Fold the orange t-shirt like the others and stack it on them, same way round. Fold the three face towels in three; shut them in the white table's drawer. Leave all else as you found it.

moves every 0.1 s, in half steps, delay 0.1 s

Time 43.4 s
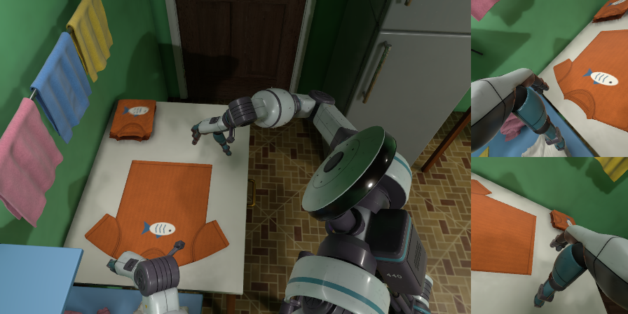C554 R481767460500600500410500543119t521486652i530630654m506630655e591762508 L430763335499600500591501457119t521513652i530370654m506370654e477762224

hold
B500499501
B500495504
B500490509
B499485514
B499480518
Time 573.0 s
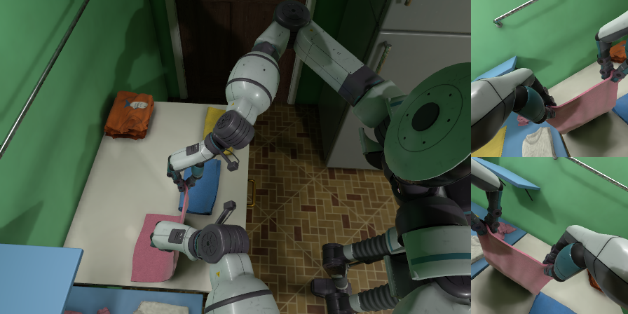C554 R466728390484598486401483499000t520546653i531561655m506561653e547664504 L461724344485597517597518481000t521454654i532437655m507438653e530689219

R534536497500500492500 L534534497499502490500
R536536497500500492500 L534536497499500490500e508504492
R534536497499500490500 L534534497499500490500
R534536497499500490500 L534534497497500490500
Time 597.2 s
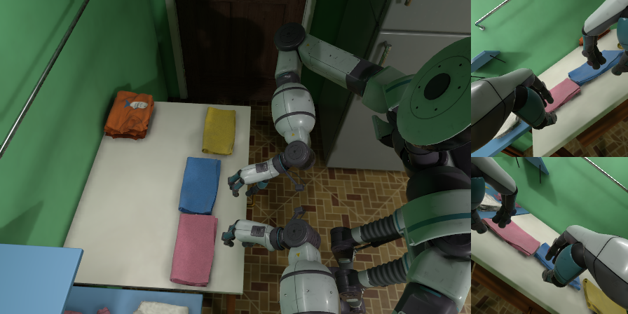C554 R512767410468595498405468495025t521535653i530581654m506581654e557696524 L506766366470595508592531478025t521464654i529419655m506420655e552715237

B480461500
B480461500
B480461500
B480461500
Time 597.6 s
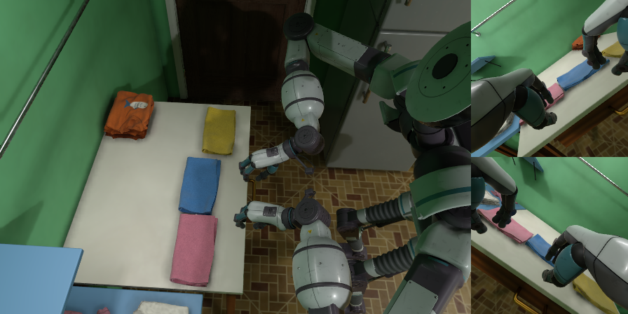C554 R522767426468595498405468495025t521535653i530581654m506581654e567696540 L516766381470595508592531478025t521464654i529419655m506420655e561715253

B480462500
B481464500
B483467500
B484470499
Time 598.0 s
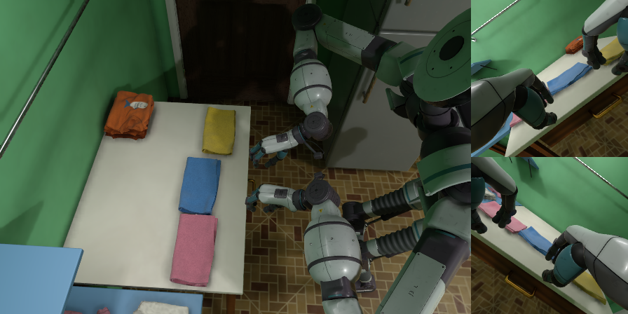C554 R533767443468595498405468495025t521535653i530581654m506581654e578696558 L527766398470595508592531478025t521464654i529419655m506420655e573715271

B486473499
B488476500
B489479500
B491483500
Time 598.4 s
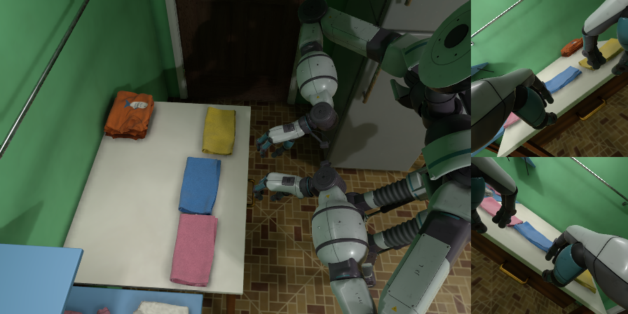C554 R538767452468595498405468495025t521535653i530581654m506581654e584696566 L532766407470595508592531478025t521464654i529419655m506420655e578715279

B494488500
B496492500
hold
hold
